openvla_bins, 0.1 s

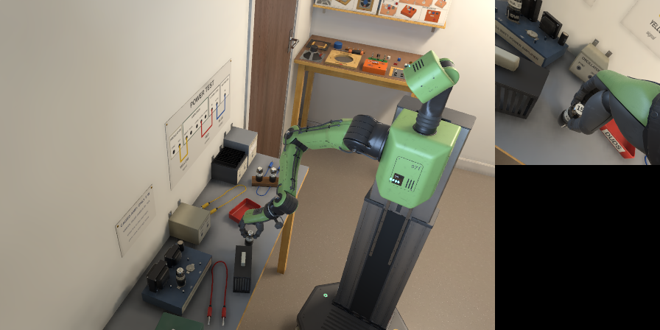R 11 266 1632, -10 77 63, -96 -24 14, 22, tips 15 28 125, 24 66 126, 6 64 125, -10 42 58. Base. Camera 1300, 4 -78 -63

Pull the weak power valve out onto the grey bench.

129 127 133 128 128 127 18 128 127 128 128 128 128 128 128 128 128 128 129 128 128 128
